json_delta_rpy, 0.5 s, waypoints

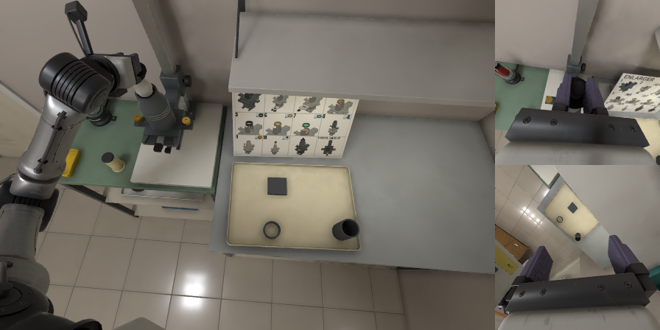R 553 18 711, 6 15 -99, 97 -23 2, 94. L 492 445 432, 80 29 -52, 34 -94 0, 23. Base. Head 24 66. Camera 214 24 817, 37 17 -91, 41 -91 0

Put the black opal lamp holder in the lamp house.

{"left": {"position": {"x": 0.2, "y": -0.2, "z": -49.0}, "grip": 0.00}, "base": {"forward": 0.0, "left": -0.1, "turn_left": 0.0}}
